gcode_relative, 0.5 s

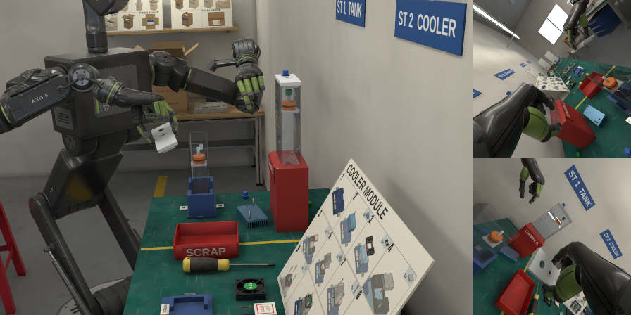R 523 -150 1046, 43 14 -89, 54 76 37, 28, tips 14 17 124, 14 76 125, 7 45 62, -10 43 56, -22 41 51. L 520 157 1053, 42 -15 -89, -55 74 -39, 16, tips 15 -25 124, 15 -68 125, 6 -44 75, -10 -40 66, -22 -39 59. Base. Camera 1543 -917 1389, -68 67 -31, 71 70 -3

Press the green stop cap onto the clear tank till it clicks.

T1 G91 G1 X-0.2 Y-1.6 Z-0.1 A0.0 B0.0 C0.0 S12.8
T2 G91 G1 X-0.2 Y-1.6 Z0.4
M100 (base) -0.2 10.7 -1.4
